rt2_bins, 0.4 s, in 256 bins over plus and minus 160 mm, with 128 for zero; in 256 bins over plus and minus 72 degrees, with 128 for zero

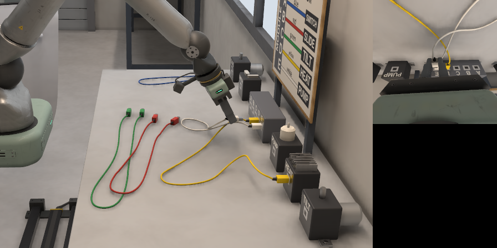R 653 -96 72, 46 4 -88, -10 99 -1, 16. Base. Camera 410 -1505 643, 8 92 -39, 100 -8 3

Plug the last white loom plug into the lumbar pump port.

0 132 43 129 128 125 120 255 128 128 128
